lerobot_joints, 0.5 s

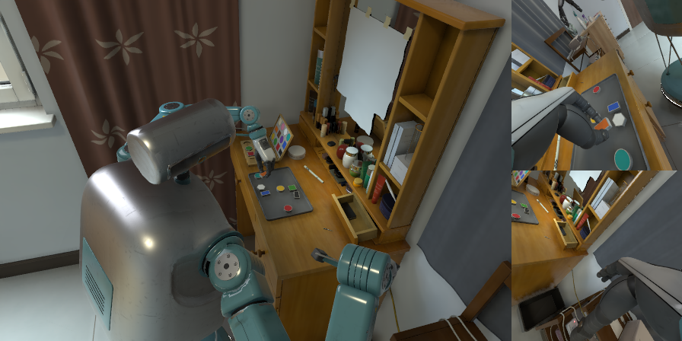R joints -40 66 111 134 102 -99 22, 332 -436 226, 0 0 -100, 100 0 0, 96, tips 15 -12 123, 21 106 124, 4 106 125. L joints 102 45 -82 94 113 -68 -49, 554 141 61, 0 0 -100, 4 100 0, 6, tips 15 -32 124, 16 -61 125, 7 -44 63. Torso joints 119. Base. Camera -105 -576 877, 50 58 -64, 76 -65 0
{"right_j1.pos": -40.1, "right_j2.pos": 66.2, "right_j3.pos": 110.6, "right_j4.pos": 134.4, "right_j5.pos": 102.4, "right_j6.pos": -99.1, "right_j7.pos": 21.9, "right_grip.pos": 100, "right_thumb_x.pos": 15.0, "right_thumb_y.pos": -12.0, "right_thumb_z.pos": 123.1, "right_index_x.pos": 21.2, "right_index_y.pos": 105.6, "right_index_z.pos": 124.3, "right_middle_x.pos": 4.0, "right_middle_y.pos": 106.3, "right_middle_z.pos": 125.3, "left_j1.pos": 101.8, "left_j2.pos": 45.0, "left_j3.pos": -81.6, "left_j4.pos": 93.6, "left_j5.pos": 112.5, "left_j6.pos": -67.7, "left_j7.pos": -48.7, "left_grip.pos": 6, "left_thumb_x.pos": 15.1, "left_thumb_y.pos": -31.8, "left_thumb_z.pos": 124.0, "left_index_x.pos": 15.8, "left_index_y.pos": -60.8, "left_index_z.pos": 125.0, "left_middle_x.pos": 6.6, "left_middle_y.pos": -43.8, "left_middle_z.pos": 63.4, "t1.pos": 119.1, "forward.pos": 0.0, "left.pos": 0.0, "turn_left.pos": 0.0}

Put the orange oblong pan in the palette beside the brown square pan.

{"right_j1.pos": -40.1, "right_j2.pos": 66.2, "right_j3.pos": 110.6, "right_j4.pos": 134.4, "right_j5.pos": 102.4, "right_j6.pos": -99.1, "right_j7.pos": 22.0, "right_grip.pos": 100, "right_thumb_x.pos": 15.0, "right_thumb_y.pos": -12.0, "right_thumb_z.pos": 123.1, "right_index_x.pos": 21.2, "right_index_y.pos": 105.6, "right_index_z.pos": 124.3, "right_middle_x.pos": 4.0, "right_middle_y.pos": 106.3, "right_middle_z.pos": 125.3, "left_j1.pos": 102.7, "left_j2.pos": 52.1, "left_j3.pos": -82.6, "left_j4.pos": 88.7, "left_j5.pos": 109.0, "left_j6.pos": -62.7, "left_j7.pos": -40.3, "left_grip.pos": 0, "left_thumb_x.pos": 16.2, "left_thumb_y.pos": -42.2, "left_thumb_z.pos": 121.0, "left_index_x.pos": 16.8, "left_index_y.pos": -51.9, "left_index_z.pos": 122.4, "left_middle_x.pos": 6.6, "left_middle_y.pos": -44.8, "left_middle_z.pos": 62.7, "t1.pos": 119.1, "forward.pos": 0.1, "left.pos": 0.0, "turn_left.pos": 0.0}
